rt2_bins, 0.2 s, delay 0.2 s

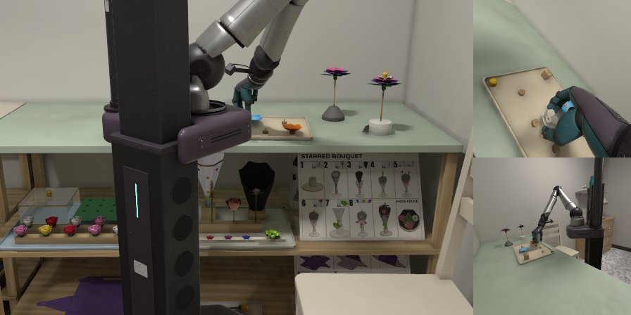R 403 139 849, 4 8 -100, 47 88 9, 35, tips 15 22 124, 24 71 125, 6 72 125, -10 40 63, -21 39 57. Base. Camera -875 -860 1243, 74 59 -31, 63 -78 1

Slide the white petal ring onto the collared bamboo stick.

0 156 118 148 128 128 108 172 128 128 128 128 128 128 128 128 128 128 128 128 128 128 128 128 128 128
